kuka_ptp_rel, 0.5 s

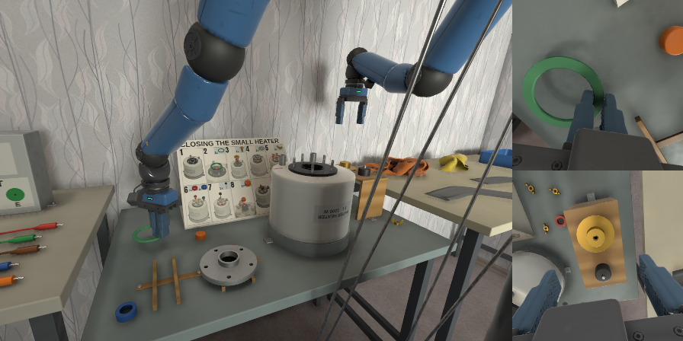R joints 9 25 88 0 -113 -9, 567 -292 339, 0 0 -100, 0 -100 0, 94. L joints 28 27 30 0 -57 -70, 472 421 48, 0 0 -100, -68 -74 0, 13. Torso joints 839. Base. Camera -169 406 394, 89 -37 -27, -38 -93 2

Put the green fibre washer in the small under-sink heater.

R: PTP_REL {A1 1.18, A2 -3.89, A3 1.56, A4 2.69, A5 6.23, A6 -5.36}
R: GRIP(62.0)
L: PTP_REL {A1 -0.94, A2 -6.84, A3 17.12, A4 -0.01, A5 -10.28, A6 1.44}
L: GRIP(8.8)
